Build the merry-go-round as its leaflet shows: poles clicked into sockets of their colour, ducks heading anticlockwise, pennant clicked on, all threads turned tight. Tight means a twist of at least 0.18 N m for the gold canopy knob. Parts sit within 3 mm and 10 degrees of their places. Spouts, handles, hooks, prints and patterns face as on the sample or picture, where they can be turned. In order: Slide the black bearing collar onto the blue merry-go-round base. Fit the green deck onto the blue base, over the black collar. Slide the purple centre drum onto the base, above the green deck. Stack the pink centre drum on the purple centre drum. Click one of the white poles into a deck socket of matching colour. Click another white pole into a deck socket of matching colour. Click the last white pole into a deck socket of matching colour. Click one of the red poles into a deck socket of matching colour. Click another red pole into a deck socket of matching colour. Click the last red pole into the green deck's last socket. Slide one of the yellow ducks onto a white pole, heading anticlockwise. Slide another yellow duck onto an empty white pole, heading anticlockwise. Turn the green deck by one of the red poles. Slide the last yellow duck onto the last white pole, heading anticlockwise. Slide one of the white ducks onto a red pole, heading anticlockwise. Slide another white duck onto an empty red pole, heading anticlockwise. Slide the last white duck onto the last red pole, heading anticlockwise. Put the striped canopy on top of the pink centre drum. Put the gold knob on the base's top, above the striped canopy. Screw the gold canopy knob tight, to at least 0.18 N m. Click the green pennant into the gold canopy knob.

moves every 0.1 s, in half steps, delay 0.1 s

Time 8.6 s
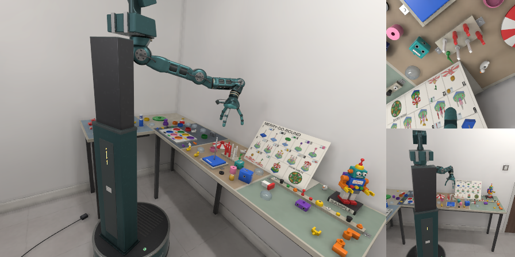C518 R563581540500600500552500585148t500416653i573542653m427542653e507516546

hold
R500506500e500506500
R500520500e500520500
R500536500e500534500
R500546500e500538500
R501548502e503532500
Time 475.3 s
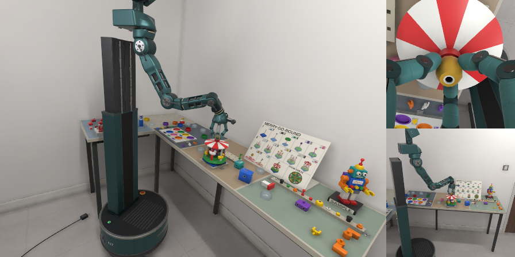C518 R545602523500600500404500474023t500479652i516509651m482510652e466556539

R501500502498560501500
R503498501500542500500
hold
hold
hold
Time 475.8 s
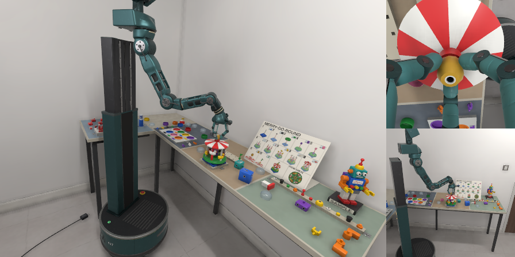C518 R545602523500600500400500501023t500480652i517510651m482510652e465557541

R500498500t500510496i487493494m514492493
Rt500501500i499500500m501500500
Rt500499500i501500500m499500500
R500498500t500499500i501501500m499501500
Rt500498499i501500499m499501499
R500500500498502501500t500497499i501500499m498501499
R500500500t500495500i503502499m496502499
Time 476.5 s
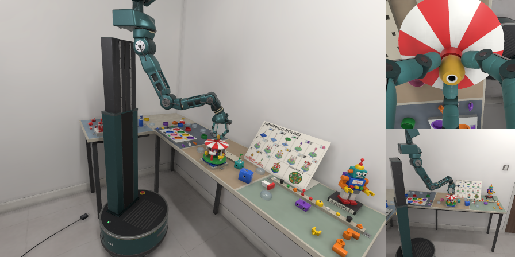C518 R545602523500600500400500502029t500478652i520511652m480512653e465557541

R500500500500500500500i504502500m497502500
Rt500497501
Rt500498501i502501501
hold
hold
R500474500
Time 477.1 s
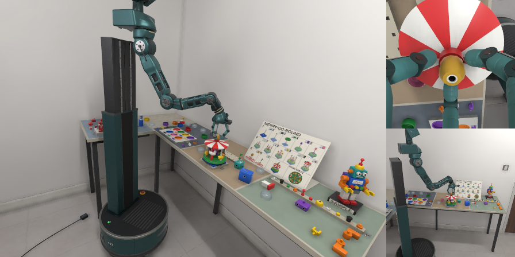C518 R545602523500600500400500503038t500473653i524514652m476514652e465557541

R499450503
R503442512500494500500
R505452525500484500500
R511472547500470500500
R516496567500458500500
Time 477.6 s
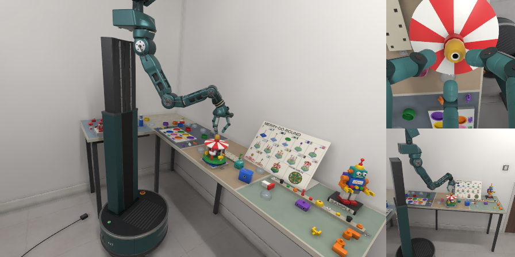C518 R546591526500600500400500497038t500473653i524514652m476514652e468556541

R516514576501454502500
R516522572501456502500
R512522556500464500500
R508516537502474499500
R503508517502488499500
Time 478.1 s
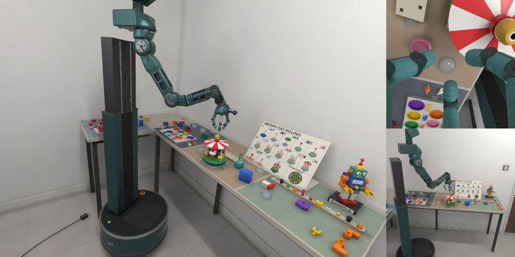C518 R550594544499600499409499459038t500473653i524514652m476514652e471554546

hold
R500500500500500500500
R500500500
hold
B506500500
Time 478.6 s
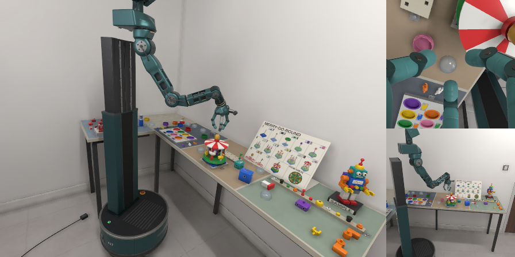C518 R550595546500600500411500454038t500473653i524514652m476514652e472554546

B518500500
B531500500
B541500500
B550500500
B558500500
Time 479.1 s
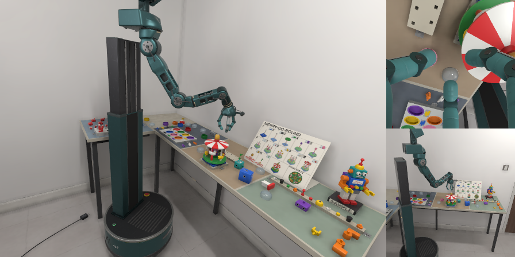C518 R563594540500600500411500454038t500473653i524514652m476514652e482554541

B562500499
B564500499
B563500500
B560500500
B554500500
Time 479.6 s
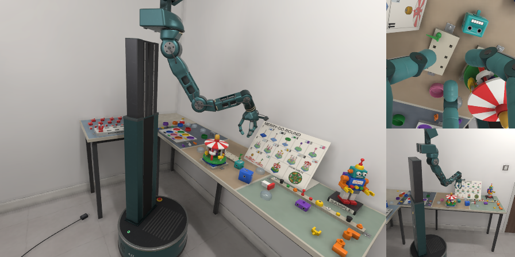C518 R598595525500600500411500455038t500473653i524514652m476514652e519554525

B547500500
B537500500
B525500500
B512500500
hold
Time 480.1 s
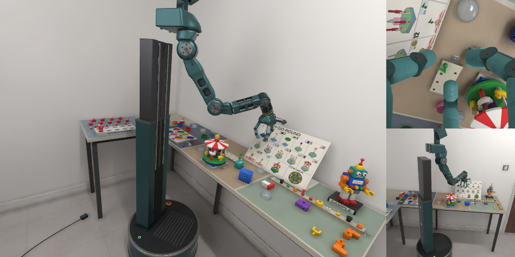C518 R615595517499600500411499455038t500473653i524514652m476514652e535554518

hold
hold
hold
hold
hold
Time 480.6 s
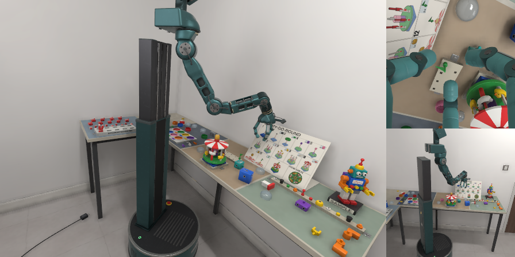C518 R613595518500600500411500455038t500473653i524514652m476514652e535554518

hold
hold
R497500502500498500500
R492510507500490500500
R486522513500478500500
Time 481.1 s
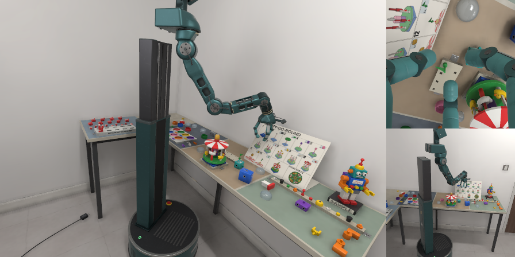C518 R613595518500600500412500453038t500473653i524514652m476514652e535554518

R477536520500464500500
R467544526500454500500
R460550530500448500500
R461552532500446500500
R462556534501444502500
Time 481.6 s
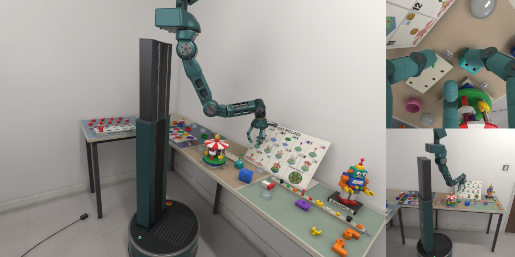C518 R604608526500600499440499420038t500473653i524514652m476514652e528558519

R464554533503444501500
R461556532502444499500
R461554532500444500500
R464550530500448500500
R468544528500454500500
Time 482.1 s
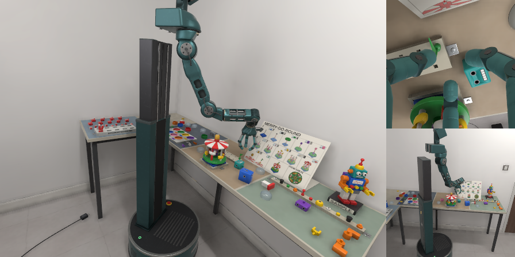C518 R594623534500600500488500401038t500473653i524514652m476514652e526559521

R475534521501464502500
R482524513501474502500
R492512507
R497504502500496500500
hold
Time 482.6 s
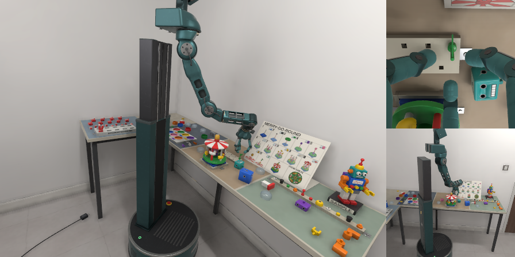C518 R590628538500600500509500400038t500473653i524514652m476514652e526559523

hold
R503516498500502500500t500503500i498499500m501499501
R504532495t500504500i496498500m503498501
R504538495t500501500i499499500m501499500
R502536499t500506498i493496497m508496497
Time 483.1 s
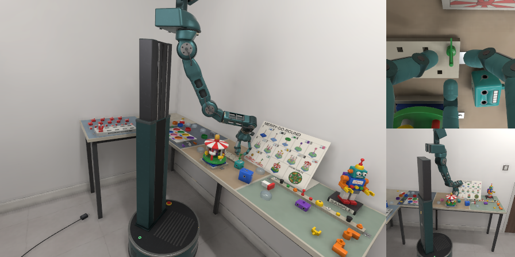C518 R590633537500600500508500400034t500475653i522513652m478513653e527559522

R500530500t500501500i499499500m502499500
R500520500t500506498i493496498m507496498
R500510500t500510496i488493495m513493494
Rt500498501i502501501m498501501
Rt500495502
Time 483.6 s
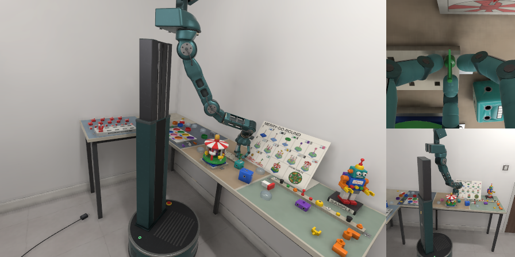C518 R590639537500600500508500400013t500484650i512507649m488507649e530557522

hold
hold
hold
R500502500t500505500i496498500m504497500
hold
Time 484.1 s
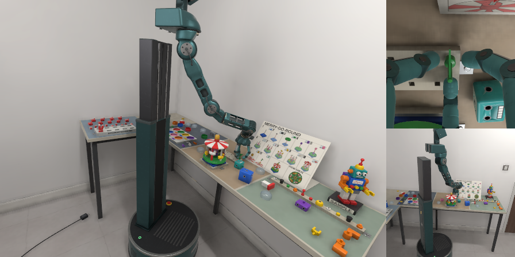C518 R590639537500600500508500400028t500478652i520511652m480511653e530557522

Rt500505500m505497500
Rt500505500i496498500m505497500
Rt500505500i496498500m505497500
Rt500505500i496498500m505497500
Rt500505500i496498500m505497500
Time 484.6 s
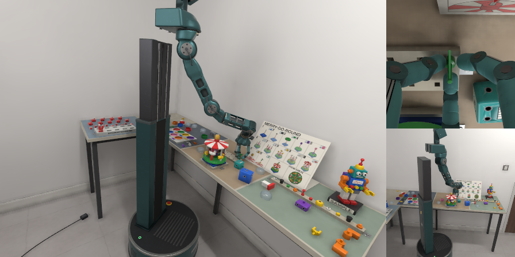C518 R590639537500600500508500400013t500486652i514508652m487507653e530557522

Rt500505500i496498500m505497500
Rt500505500i496498500m505497499
Rt500505500i496498500m505497499
Rt500501500i496498500m502499499
R500498500t500502498i498499498m503498498
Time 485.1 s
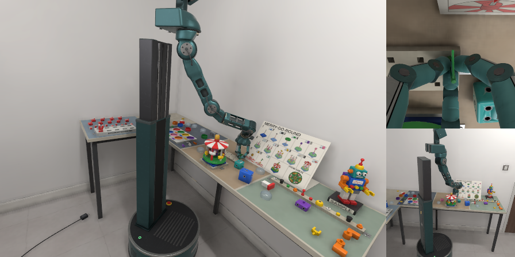C518 R590639537500600500508500400003t500491653i510506653m492504653e530557522

R500482500t500507496i493496495m508495495
R500460500500502500500t500511494i489493492m513492492
R500438500500510500500t500508496i491495495m510494494
R500424500500518500500t500508496i490494494m511494493
R500416500500530500500t500509496i489494494m512493493
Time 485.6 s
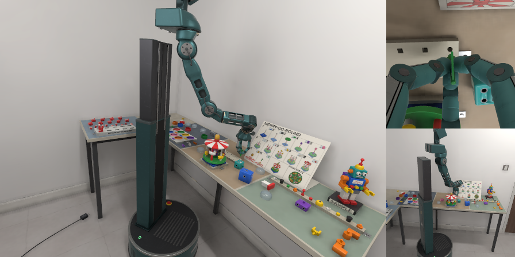C518 R590626537500600500501500400000t500492652i509505652m493504652e525560522

R500414500500542500500t500510495i487493493m513492492
R500418500501544502500i487492492m514492491
R500426500501540502500
R500444500500532500500
R500464500500522500500
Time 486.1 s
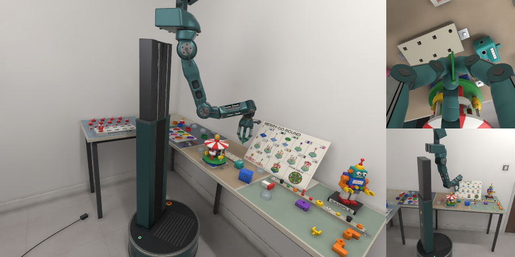C518 R590607537500600500468500405000t500493652i509505652m494504652e520562523

R500482500
R500494500500504500500
hold
hold
B499500500
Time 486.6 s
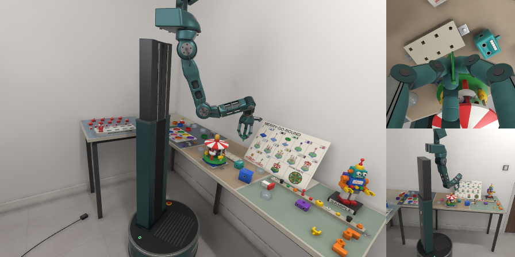C518 R590604537500600500461500408000t500493652i509505652m494504652e519562523

B492500500
B478500500
B463500500
B451500500
B444500500
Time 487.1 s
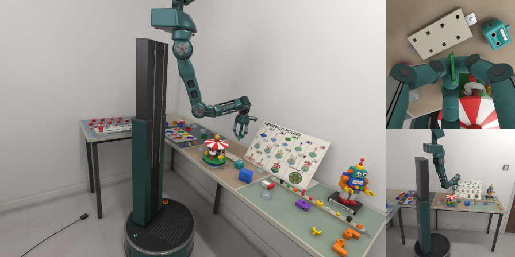C518 R578604543500600501461500408000t500493652i509505652m494504652e506562529

B443500500
B446500500
B454500500
Rt500508496i488493493m512494493 B466500500
Rt500507496i491495494m510495494 B481500500
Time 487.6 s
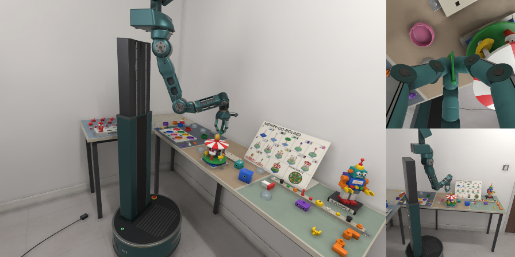C518 R553603554500600500461500408000t500493652i509505652m494504652e485562538

Rm510495494
Rm510495494
hold
hold
hold
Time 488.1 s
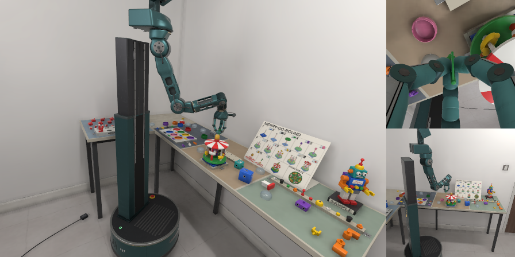C518 R552604554500600500461500408000t500493652i509505652m494504652e480562540

hold
R494490490500512500500
R495482475500526500500
R493472460500540500500
R490464450500550500500
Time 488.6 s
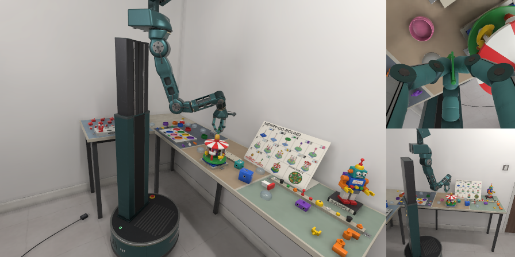C518 R550600550500600500445500416000t500493652i509505652m494504652e478563539

R487458445500558500500
R484456445500562500500
R483456443500562500500i490494495m511495494
R485460442498560501500t500508496i488493494m512494493
R487468443499558503500t500509495i487492492m513493492
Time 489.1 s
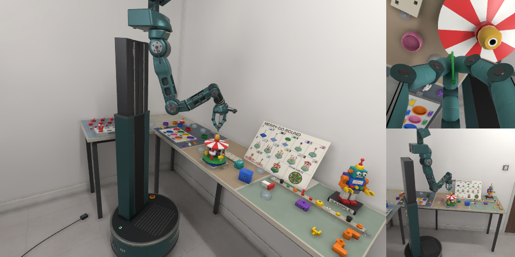C518 R546589536501600501411501454000t500493652i509505652m494504652e474564537

R488478447501554502500t500510494m514493491
R489490458500542500500t500508496i489493493m512494493
R492500470498528501500t500506497i491494494m510495494
R495502484498514501500m510495494
Rm510495494
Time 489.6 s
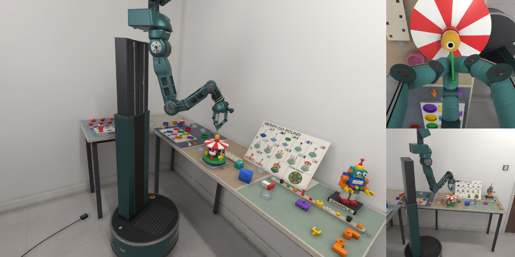C518 R543586524500600501400500492000t500492652i509505652m494504652e473565535

Rm510495494
hold
R503500501498500501500
R504506500498500504500
R509514499498502508500
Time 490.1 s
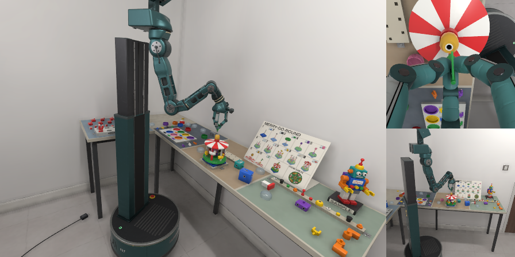C518 R544586524500600500400500492000t500492652i509505652m494504652e473565536

R509518499501502509500
R507518500
R504516500
R500516500
R497514499
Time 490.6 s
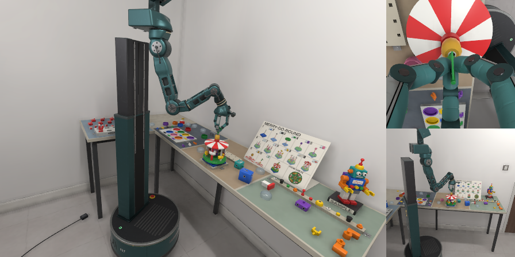C518 R546590524495600500400495493000t500492652i509505652m494504652e475564535

R500514500
R502510499t500507496i490494494m511495494
R500504500t500507497m510496495
Rm510496495
Rm510496494
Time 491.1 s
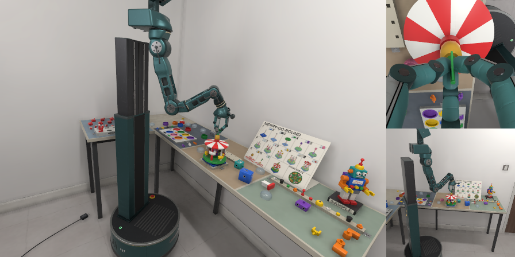C518 R545593524495600500400495493000t500492652i509505652m494504652e473564536

Rt500510495i487492492m514493491
R500502500t500520487i475485480m526486479
R500504500t500530477i464479465m536480464
R503508501t501531476i462478462m538479461
R503512501t501532474i460477457m540478456
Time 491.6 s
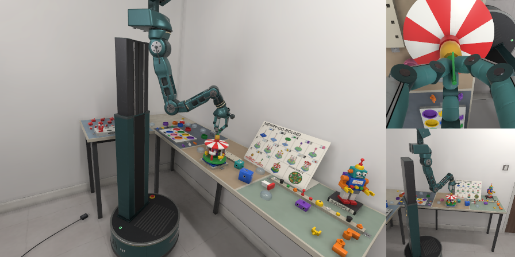C518 R545593524495600500400495493000t500494651i509505652m494504652e473564536

R502516499t501535470i457475450m542476449
R502522499t501538466i455474442m544475441
R503526501t500539462i454473440m545474437
R503528501
R503528501501500502500
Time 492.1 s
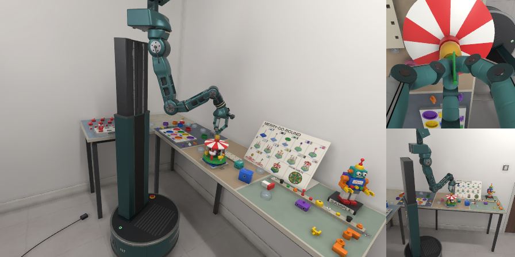C518 R545594524496600500400496493000t500494651i509505652m494503652e473564536

hold
hold
R503512501t500536468i456475448m542476446
R502498499t500517485i472484475m526485474
R502496499t500492499i499500496m498501496
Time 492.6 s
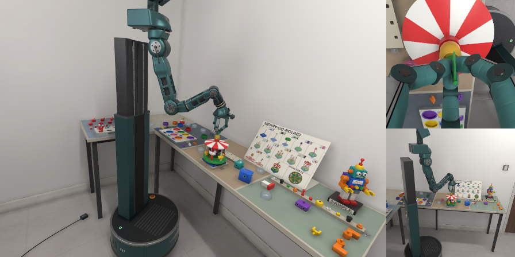C518 R545594524494600500400494493000t500494651i509505652m494503652e474564536

Rt500483502i511506501m486508501
R498494501t500481503i513507501m484509501
Ri514508503m485509503
Rt500496501i505503501m494503501
Rm499500500
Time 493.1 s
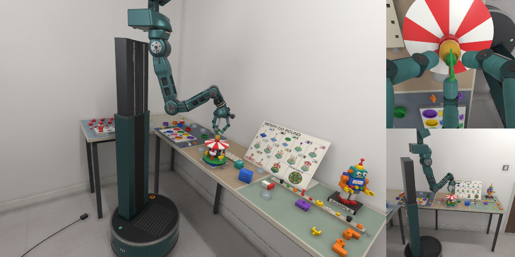C518 R545593524495600500400495493033t500475652i522512652m479512652e474564536

Rt500502500i498499500
hold
R498486501t500494500i505503500m495503500
R498460501t500488500i510506500m490506500
R497440502500498500500t500483500i514508500m486508500
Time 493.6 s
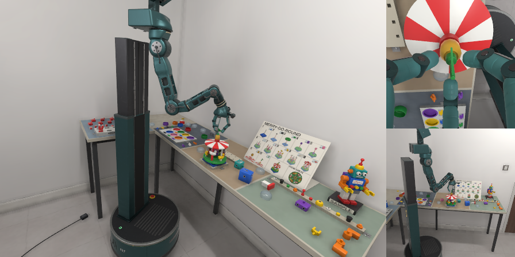C518 R545591524495600500400495493036t500473653i523513653m477513652e474564536

R494432506500496500500t500486500i513507500m487507500
R475446521500492500500
R447472545501486497500
R423496563500482496500
R414506571500482496500
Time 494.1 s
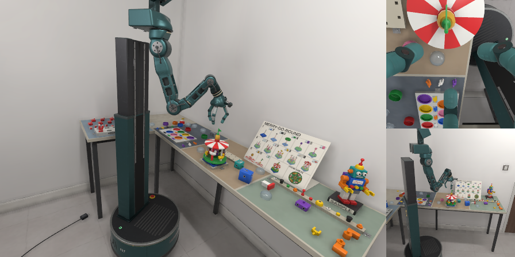C518 R537578531497600500401497485069t500457653i537521653m463521652e475564536

R422508561501482495500
R443508545501486497500
R468506525500492500500
R490504511
hold
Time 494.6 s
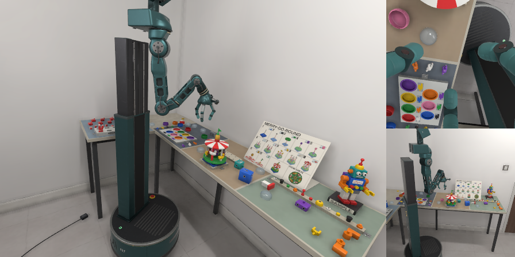C518 R522580543501600499404500473070t500457653i537522653m462522652e457568541

hold
hold
hold
hold
hold
hold
